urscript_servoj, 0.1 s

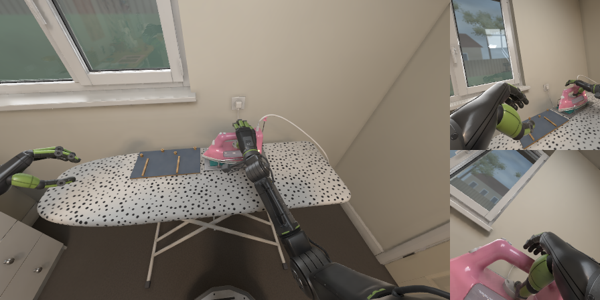R joints 21 4 -17 90 -33 -17 42, 661 -111 995, 85 10 -51, 51 5 86, 71, tips 10 4 122, 21 89 125, 4 90 125, -13 90 121, -28 92 108. L joints 115 105 -122 107 165 -35 -58, 425 373 1097, 37 -68 -63, -78 14 -60, 36, tips 15 -22 124, 21 -73 126, 4 -72 125, -13 -73 121, -28 -75 109. Torso joints 458. Base. Head -6 43. Camera 102 -6 1433, 73 -7 -68, -10 -100 0
servoj([0.3739, 0.0744, -0.3012, 1.5679, -0.5820, -0.3046, 0.7309]) # right
rq_move(67) # right
set_thumb([0.010, 0.004, 0.122]) # right
set_index([0.021, 0.089, 0.125]) # right
set_middle([0.004, 0.090, 0.125]) # right
set_ring([-0.013, 0.090, 0.121]) # right
set_little([-0.028, 0.092, 0.108]) # right
servoj([2.0139, 1.8283, -2.1272, 1.8646, 2.8761, -0.6067, -1.0109]) # left
rq_move(160) # left
set_thumb([0.015, -0.022, 0.124]) # left
set_index([0.021, -0.073, 0.126]) # left
set_middle([0.004, -0.072, 0.125]) # left
set_ring([-0.013, -0.073, 0.121]) # left
set_little([-0.028, -0.075, 0.109]) # left
set_torso([0.458])
set_base([0.000, 0.000, 0.0000])
set_head([-0.0985, 0.7504])

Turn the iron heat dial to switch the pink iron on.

servoj([0.3882, 0.0480, -0.2892, 1.5278, -0.6027, -0.2852, 0.7317]) # right
rq_move(44) # right
set_thumb([0.016, -0.005, 0.121]) # right
set_index([0.021, 0.090, 0.125]) # right
set_little([-0.028, 0.092, 0.109]) # right
servoj([2.0143, 1.8266, -2.1279, 1.8639, 2.8766, -0.6059, -1.0108]) # left
set_thumb([0.015, -0.021, 0.124]) # left
set_index([0.021, -0.072, 0.125]) # left
set_base([0.000, 0.000, 0.0004])
set_head([-0.1004, 0.7496])
